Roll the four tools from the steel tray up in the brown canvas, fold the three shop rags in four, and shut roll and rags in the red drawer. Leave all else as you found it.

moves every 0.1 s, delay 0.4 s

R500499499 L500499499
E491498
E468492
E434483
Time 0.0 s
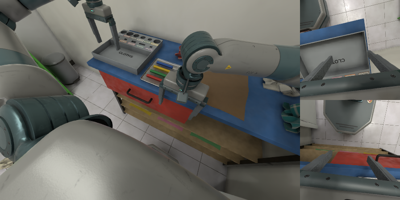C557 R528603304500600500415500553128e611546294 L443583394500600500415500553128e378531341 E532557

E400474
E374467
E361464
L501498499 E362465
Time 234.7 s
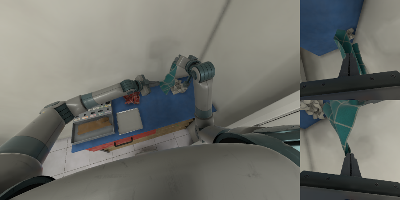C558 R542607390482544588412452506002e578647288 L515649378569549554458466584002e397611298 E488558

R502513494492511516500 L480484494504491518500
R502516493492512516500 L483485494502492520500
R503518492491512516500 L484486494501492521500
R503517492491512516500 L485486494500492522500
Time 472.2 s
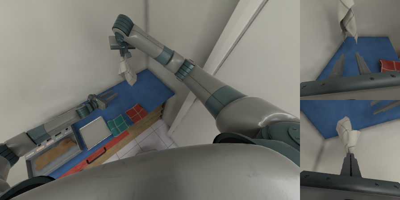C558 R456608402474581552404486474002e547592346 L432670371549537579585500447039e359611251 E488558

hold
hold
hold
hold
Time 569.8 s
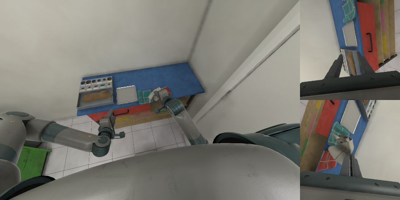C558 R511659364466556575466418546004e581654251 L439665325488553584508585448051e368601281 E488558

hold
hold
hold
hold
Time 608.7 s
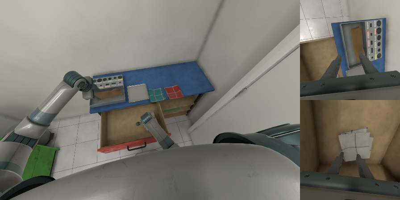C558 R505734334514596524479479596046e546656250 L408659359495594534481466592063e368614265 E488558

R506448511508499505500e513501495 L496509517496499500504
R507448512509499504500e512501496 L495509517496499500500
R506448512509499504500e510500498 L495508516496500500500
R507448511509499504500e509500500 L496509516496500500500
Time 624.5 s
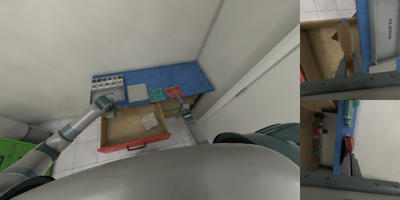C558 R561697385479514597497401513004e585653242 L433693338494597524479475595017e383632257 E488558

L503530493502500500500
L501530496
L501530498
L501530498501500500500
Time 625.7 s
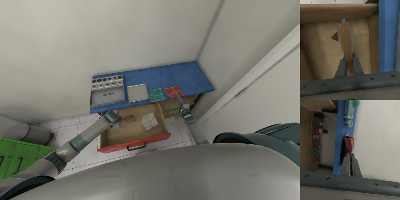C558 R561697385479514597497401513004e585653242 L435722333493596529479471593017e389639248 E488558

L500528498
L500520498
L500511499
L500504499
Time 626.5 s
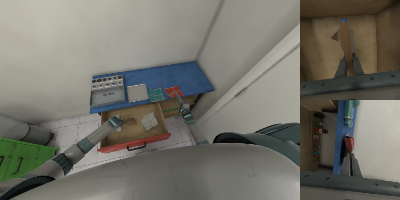C558 R561697385479514597497401513004e584653242 L435738332493595530479469593017e395643246 E488558

hold
L500499500
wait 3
L500504499
L500509498
L501514497499500500500
L501516497
L502516497499500499500
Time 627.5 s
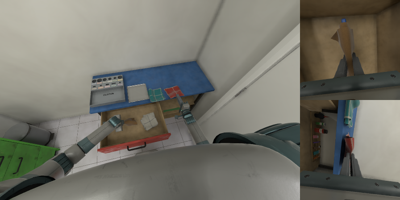C558 R561697385479514597497401513004e585653242 L435738332493595530479469593017e395643247 E488558

L501515496498500499500
L502511491496500499500
L504507486493500498500
L506504482491500498500
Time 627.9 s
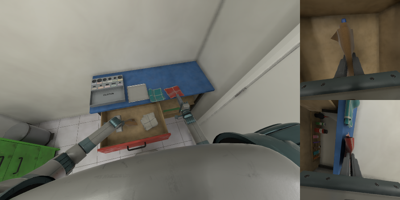C558 R561697385479514597497401513004e585653242 L436742332493595530479469593017e397644247 E488558

L507502480489500498500
L507501479489500498500
L507501479489500498500
L507501478489500497500
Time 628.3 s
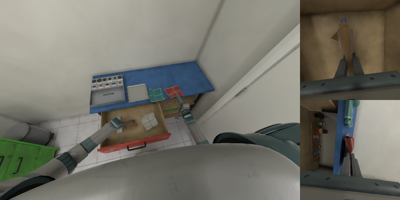C558 R561697385479514597497401513004e585653242 L436746330494596526479473594017e399644248 E488558

L507501479489500497500
L506500481488500497500
L506499483488500498500
L506499486489500498500
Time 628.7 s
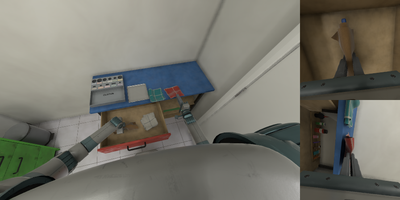C558 R561697385479514597497401513004e584653242 L438747324496599515479484596017e399644249 E488558

L505499486489500498500
L505499486489500498500
L505498487489500497500
L505498487489500497500
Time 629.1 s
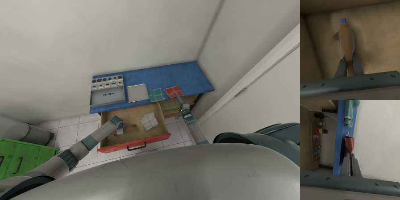C558 R561697385479514597497401513004e585653242 L440748318499600503478497598017e399644251 E488558

L505498487489500497500
L505498486489500498500
L505498487489500498500
L505498487489500498500
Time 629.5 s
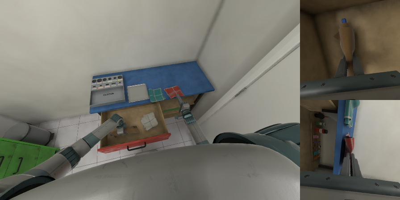C558 R561697385479514597497401513004e584653242 L442748314502600491478509597017e401644254 E488558

L505498488490500498500
L505498488490500498500
L504499488490500498500
L504499488490500498500
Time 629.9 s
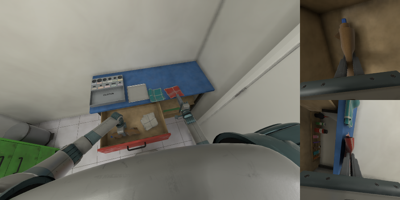C558 R561697385479514597497401513004e584653242 L444747310505598480479521596017e403643257 E488558

L504498488490500498500
L503498492493500498500
hold
R500498499
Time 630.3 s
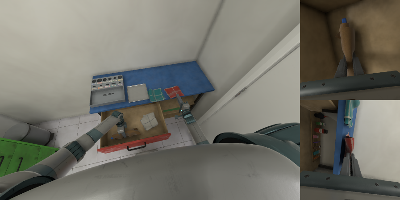C558 R561697385479514597497401513004e584653242 L445747306507595469479532593017e406643261 E488558

L501499498
hold
hold
L500499499
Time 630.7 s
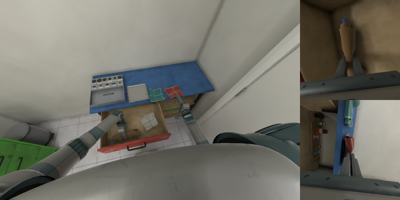C558 R561697384479514597497401513004e584653242 L446747304509592461480540590017e408643263 E488558

hold
L500500499501500501500
R500499499 L500501499503500501500
L500502498505500501500
L500503498506500501500
L500503498507500502500
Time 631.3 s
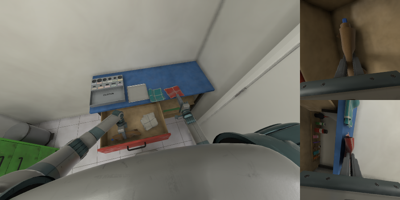C558 R561697384479514597497401513004e585653242 L446747303509592461480540589017e408643263 E488558

L500504498507500502500
L500503498506500502508
L500502499504500501500
L500500499503500500510
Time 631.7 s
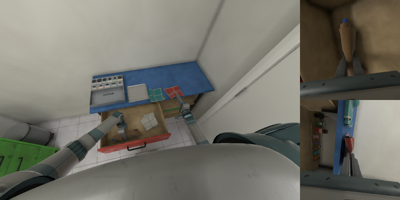C558 R561697384479514597497401513004e585653242 L446748303508593465480536591017e407644261 E488558

L500499499501500500506
L500499499
hold
L500499499500500500508
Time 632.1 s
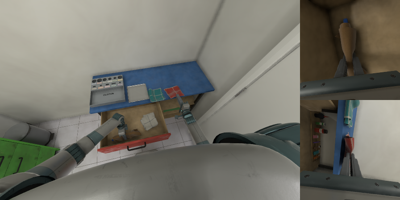C558 R561697385479514597497401513004e585653242 L446749303506595471479530593027e406644258 E488558

hold
hold
hold
L499499500500500500509
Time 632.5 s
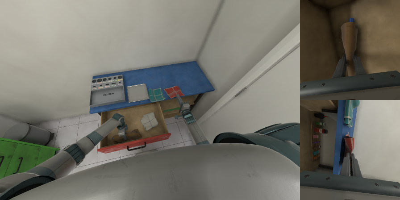C558 R561697385479514597497401513004e585653242 L446749303506596471479529593023e405644257 E488558

hold
hold
hold
L500498499500500500505
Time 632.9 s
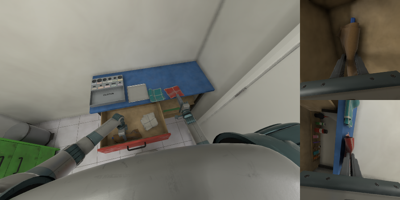C558 R561697385479514597497401513004e585653242 L446749303506596471479529593040e405644257 E488558

hold
L500497500500500500504
L500497500
L500496500500500500505
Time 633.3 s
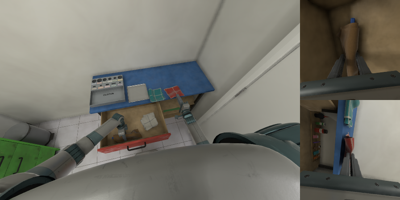C558 R561697385479514597497401513004e585653242 L446749303506596471479530593045e405644257 E488558

L500496500
hold
hold
hold
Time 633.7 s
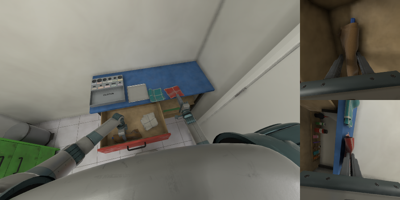C558 R561697385479514597497401513004e585653242 L446748303506596471479530593054e405644257 E488558

L499492501
L499485503501500500503
L498479505
L498476505
L498476505
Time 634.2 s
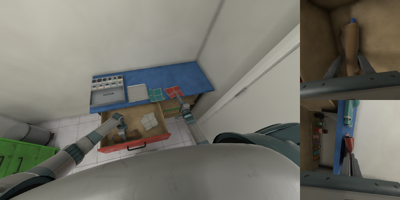C558 R561697385479514597497401513004e585653242 L446748303506595471479530593054e405644257 E488558

L497476505500500500496
L492478504
L486480503501500500493
L481482501
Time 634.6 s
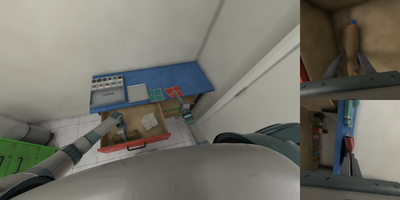C558 R561697385479514597497401513004e585653242 L446743305506596472479529593057e402643257 E488558

L478483500502499500496
L478483500
L477483500502500500495
L478483501
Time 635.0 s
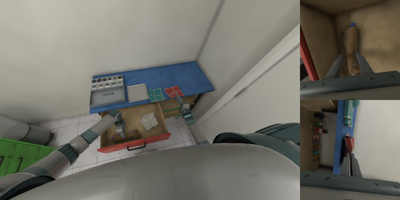C558 R561697385479514597497401513004e585653242 L444736306506596472479528594049e398641257 E488558

L478484501501500501500
L485488500
hold
L497497499
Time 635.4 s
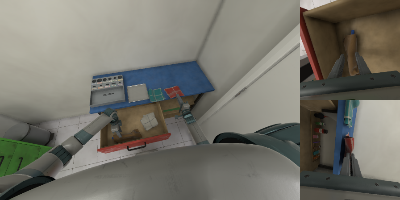C558 R562697385479514597497401513004e585653242 L437731306506596474479527594040e392639254 E488558

hold
hold
L491502498501500502491
L482505496501500503482
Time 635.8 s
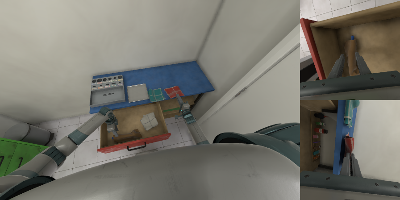C558 R562697385479514597497401513004e585653242 L432727307506597475479526594040e387637253 E488558

L474508494501500505500
L471509494500501505491
L470510494500501506500
L470510494500501506494
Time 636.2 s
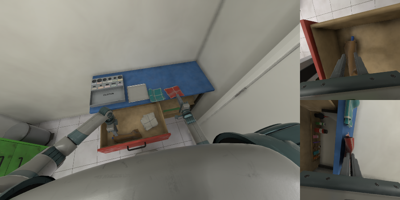C558 R561697385479514597497401513004e585653242 L430727307505597475478525594021e387637253 E488558

L470510494500500506500
L471510494501500506500
L477513495501500505500
L484516495500500504500
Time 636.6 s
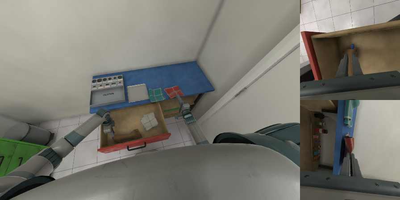C558 R562697385479514597497401513004e585653242 L422730305499597475478524594003e385636252 E488558

L490518496
L493520497500500502495
L494520497500500502500
L494520497500500503500
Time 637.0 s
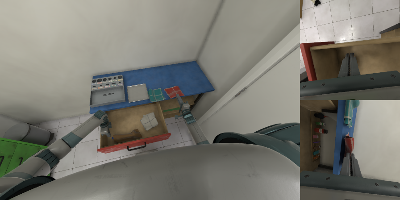C558 R562697385479514597497401513004e585653242 L413734304494597476476522595003e383635250 E488558

L496518498
L498516498
L500515499
L500514499
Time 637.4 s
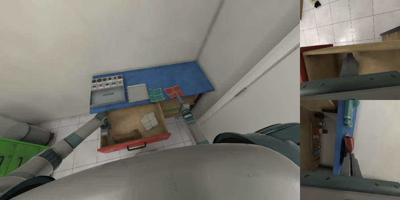C558 R562697385479514597497401513004e585653242 L411740303492597475476522594000e385636250 E488558

L500514499
L501513499
L502509499
L505505500
